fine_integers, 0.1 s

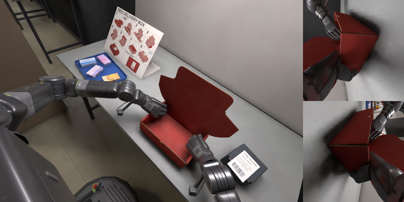R 516 -150 26, 68 -8 -72, 11 99 0, 4, tips 14 37 123, 20 55 123, 4 56 125, -12 57 121, -27 58 109. L 527 99 30, 68 -1 -73, 2 100 1, 4, tips 14 -39 123, 21 -58 123, 5 -57 125, -12 -58 121, -28 -60 109. Base. Camera 148 -110 635, 52 36 -78, 68 -73 11
51576,-15044,2635,1323,23781,-564,366,1391,3694,12331,2049,5490,12263,402,5630,12525,-1187,5741,12101,-2719,5760,10907,52697,9940,2978,281,23957,-41,359,1448,-3885,12346,2061,-5750,12301,467,-5738,12450,-1198,-5781,12065,-2786,-6007,10919,0,0,0

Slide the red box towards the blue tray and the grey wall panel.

51713,-15494,2351,1375,23717,-399,0,2132,7350,10335,2061,4543,11750,489,4459,11934,-1179,5089,11834,-2710,5524,10866,52687,9824,2783,502,23687,-315,0,1854,-7383,10445,1994,-4723,11796,489,-4776,12002,-1243,-5511,11953,-2747,-6042,10919,309,1988,-62
